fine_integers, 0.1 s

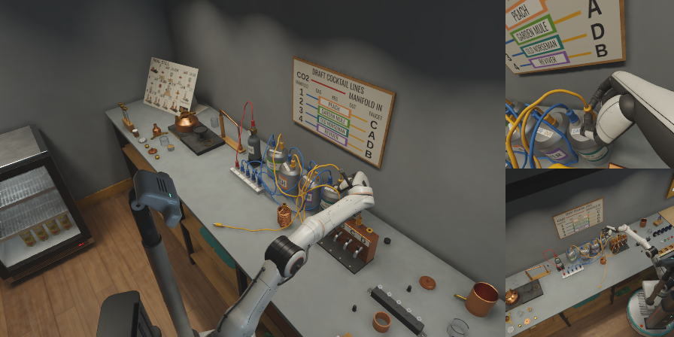R 688 613 1003, -32 71 -63, 90 43 3, 3, tips 26 49 155, 26 83 157, 9 64 89, -14 62 79, -32 59 72. Base. Camera 131 -494 2029, 12 78 -61, 98 -19 -6
68815,61292,100280,-12283,-19890,-6208,307,2568,4899,15475,2550,8279,15669,904,6393,8883,-1420,6183,7900,-3167,5942,7168,0,0,0

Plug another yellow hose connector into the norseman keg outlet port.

68791,61325,99869,-12281,-19881,-6161,0,2780,7548,13972,3070,5727,14167,906,6391,8893,-1433,6195,7884,-3109,5935,7184,0,-4,1
